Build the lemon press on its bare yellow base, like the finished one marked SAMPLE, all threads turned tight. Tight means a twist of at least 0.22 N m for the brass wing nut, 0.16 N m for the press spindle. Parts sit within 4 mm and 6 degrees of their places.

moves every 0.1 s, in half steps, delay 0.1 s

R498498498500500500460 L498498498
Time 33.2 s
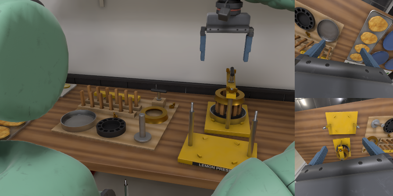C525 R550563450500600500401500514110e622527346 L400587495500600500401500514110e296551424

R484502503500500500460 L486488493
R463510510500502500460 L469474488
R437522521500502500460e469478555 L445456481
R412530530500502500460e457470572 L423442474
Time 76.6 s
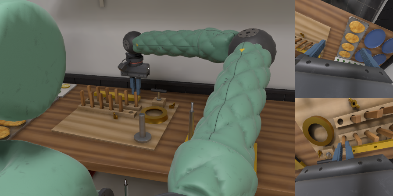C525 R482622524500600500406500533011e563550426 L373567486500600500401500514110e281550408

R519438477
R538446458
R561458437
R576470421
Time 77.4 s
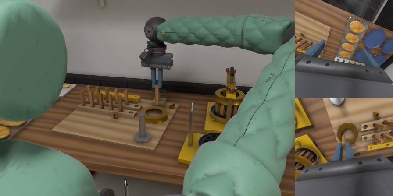C525 R507604497500600501406499533011e592538402 L373567486500600500401500514110e281550408

R582474412498502500500
R584476412
R584476414e564508421
R584474410e562508415
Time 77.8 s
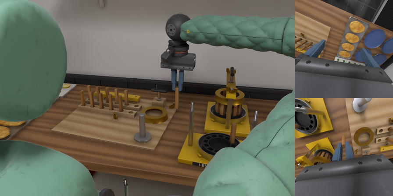C525 R526599478499600500406499534011e609539382 L373567486500600500401500514110e281550408

R582472410e558514415
R582474414e554520414
R582476414e550524412
R582478412e548532410
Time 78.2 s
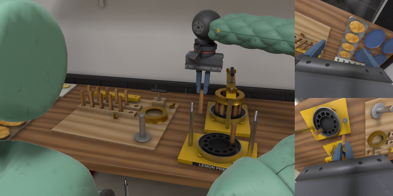C525 R544594459499600500406499534011e623543360 L373567486500600500401500514110e281550408

R582482414e544536410
R578492418e538538414
R559524435
R540554456
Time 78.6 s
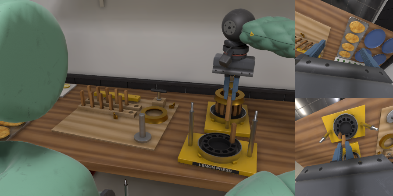C525 R560594443499600500406499534011e632552340 L374567486500600500401500514110e281550408

R521570477
R506566492
R500548498
R498528498e498500510
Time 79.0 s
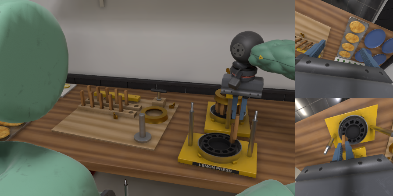C525 R563609440500600499406500534011e635559336 L374567486500600500401500514110e281550408

R496512496
R498504496
R500502498
hold
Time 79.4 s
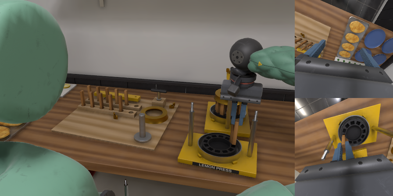C525 R563611440500600500406500534011e635559335 L374567486500600500401500514110e281550408

hold
R498498498
hold
hold
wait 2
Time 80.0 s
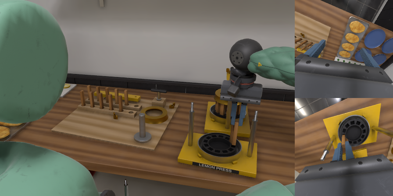C525 R563611440500600500406500534011e635559336 L374567486500600500401500514110e281550408

R498498500
R496498500
hold
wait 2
R498498496
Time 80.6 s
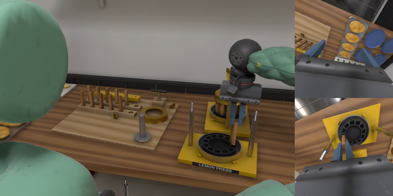C525 R562611440500600500406500534011e635559336 L374567486500600500401500514110e281550408

R498502496
R500506498500502500500
R500508498
R500508498
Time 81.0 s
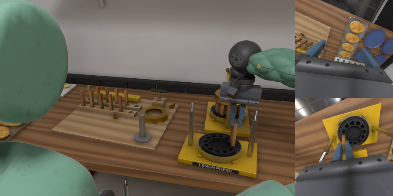C525 R562613440499600500406500535011e635559336 L374567486500600500401500514110e281550408

R500508498
R498510498
R498508496
R500506496
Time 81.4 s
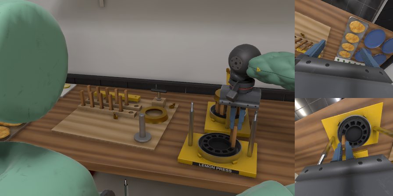C525 R562615440500600500406500535011e635560336 L374567486500600500401500514110e281550408

R500508496
R500506498
hold
hold
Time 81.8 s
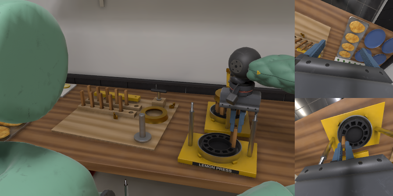C525 R562617440499600500406500535011e635561336 L374567486500600500401500514110e281550408

R498498498502500498510
R498498498502500498509
R500498498500500500500
R500496498
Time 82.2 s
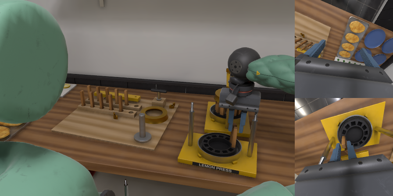C525 R562617439500600500406500535020e635561336 L374567486500600500401500514110e281550408

hold
hold
hold
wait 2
R498474498
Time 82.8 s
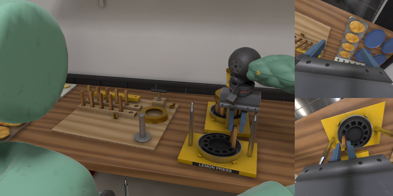C525 R562617439500600500406500535020e635561336 L374567486500600500401500514110e281550408

R494450502500500500510
R477450515e486468537
R457462530e479460559
R434478549e468458587
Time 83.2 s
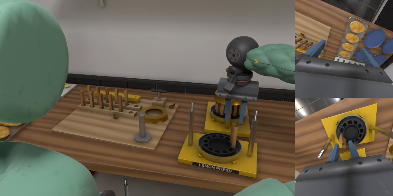C525 R559609442500600500406500535030e634558338 L374566486500600500401500514110e281550408

R417494562e457460608
R409500568e451462614
R407500570e442464615
R407500568502498500500e437468613
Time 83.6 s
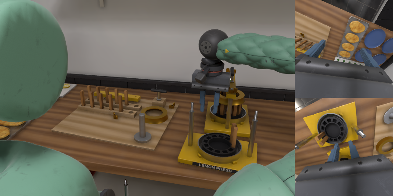C525 R538608458500600499406500535030e622546364 L374567486500600500401500514110e281550408

R409498568e435474607
R409498568e429480607
R407498570e425486605
R409498568e421492600
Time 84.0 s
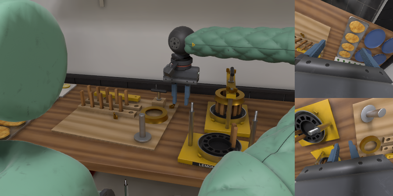C525 R517608474500600500406500534030e608541385 L373567486500600500401500514110e281550408

R409500570e415492598
R411500570e414496592
R409498570e410502590
R409500570e404506588
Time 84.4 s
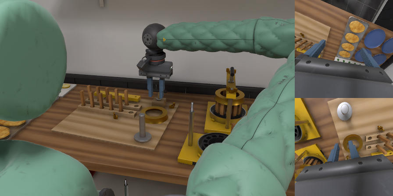C525 R496608490500600500406500534030e589538404 L373567486500600500401500514110e281550408

R411498568e402508581
R411498570e398512579
R411500568e396514573
R421502560
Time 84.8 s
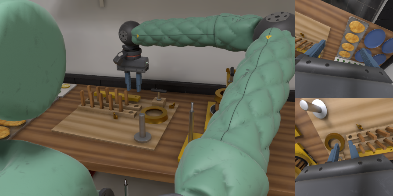C525 R476609505500600500406500534030e569538419 L373567486500600500401500514110e281550408

R436508549
R461520530
R483528513
R498524502
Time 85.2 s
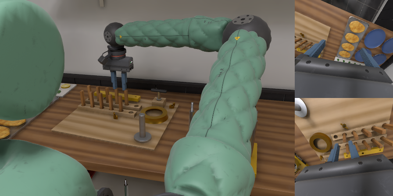C525 R466613513500600500406500534030e558541426 L373567486500600500401500514110e282550408

R502514498500498500500
R502504498
hold
R502498498
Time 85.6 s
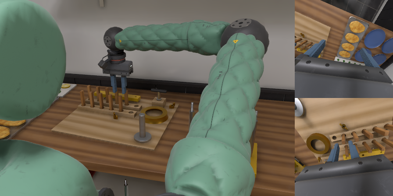C525 R465616513500600500406500533030e557543427 L373567486500600500401500514110e281549408

hold
hold
hold
hold
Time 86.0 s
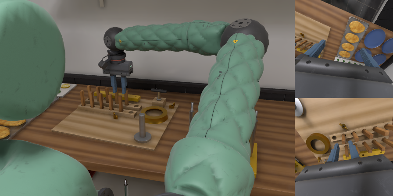C525 R466616513500600500406500533030e558544427 L373567486500600500401500514110e281550408

hold
R502496496
R504496496
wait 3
R500514498
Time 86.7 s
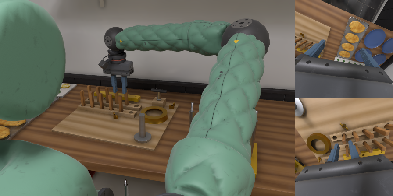C525 R466616513500600500406500533030e558544427 L373567486500600500401500514110e281550408

R502528498
R502528498
R502518498e490514508
R502510496
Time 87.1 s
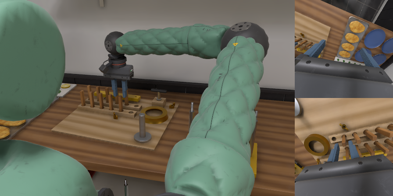C525 R466621513500600500406500533030e558546427 L373567486500600500401500514110e281550408

hold
hold
R502498498502500502470
R502498498
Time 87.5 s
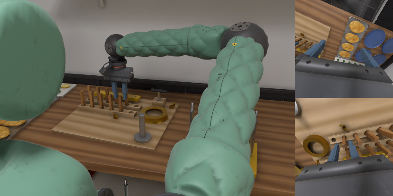C525 R466622513500600500406500533030e558546427 L373567486500600500401500514110e281550408

hold
hold
hold
hold
hold
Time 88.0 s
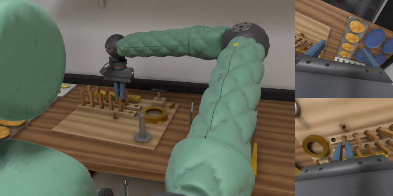C525 R466623513500600500406499533011e558546427 L373567486500600500401500514110e281550408

hold
R502470498
R508444494500502500500
R529438485500504500500
R555450477500506500500
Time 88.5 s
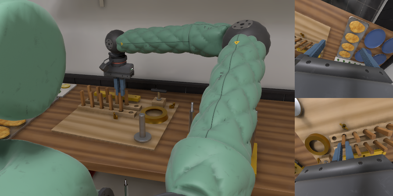C525 R467617513500600500406499534011e559543426 L373567486500600500401500514110e281550408

R586462468500510500500e556490467
R604474459498514500500e570492455
R611476447498516500500e579494446
R609476437500516500500e581498440
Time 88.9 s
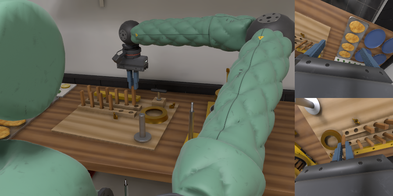C525 R483609507500600500409499540011e573539417 L373567486500600500401500514110e282549408

R602474427500516500500e581498434
R594474418498516500500e577500432
R588476412498514500500e574500427
R584478410498514500500e570502423
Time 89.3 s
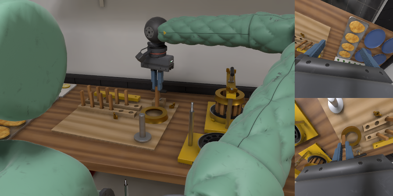C525 R508603489499600500415499553011e598536394 L373567486500600500401500514110e281550408

R582476410500516500500e568506419
R582476408500516500500e564510417
R585476406498516500500e562514413
R582476408498516500500e558520413
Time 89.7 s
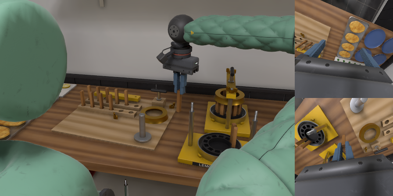C525 R527599470499600501422499562011e615538373 L373567486500600500401500514110e281550408

R584476408498516498500e556526409
R582478410498514498500e550526406
R584480408498516500500e549534400
R580486410500516500500e543540404
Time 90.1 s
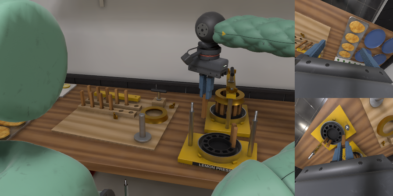C525 R543595452500600500428500570011e625542355 L373567486500600500401500514110e281550408

R568512425500512500500
R551540442498510500500
R528564467
R511570488
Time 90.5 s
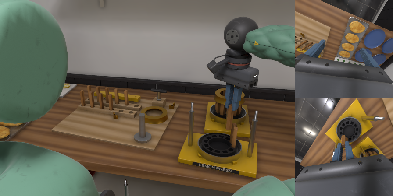C525 R557598436499600500436499577011e634553335 L374567485500600500401500514110e281550408

R500552496
R498532498
R498514498
R498506498e498494510
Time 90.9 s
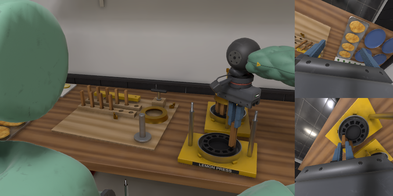C525 R559610435500600500436500577011e635558333 L374567486500600500401500514110e281550408

R498502498
hold
hold
hold
